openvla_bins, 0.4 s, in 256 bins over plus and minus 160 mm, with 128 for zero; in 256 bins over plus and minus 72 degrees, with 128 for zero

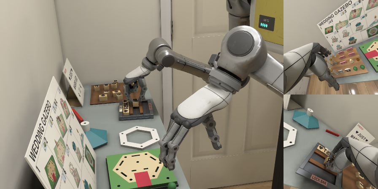R -27 21 1326, 5 91 41, -100 5 0, 10, tips 16 32 134, 17 67 135, 7 49 68, -11 46 60. L 104 117 675, 5 92 40, 91 -21 36, 104, tips 9 10 133, 25 -112 135, 6 -113 135, -11 -113 131. Base. Camera 596, -5 -92 -39

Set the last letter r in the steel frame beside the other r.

128 136 134 128 128 128 0 128 124 129 127 132 129 128 128 128 128 129 127 128 128 128 128 128 128 255 128 128 128 128 128 128 128 128 128 128 128 128 128 128 128
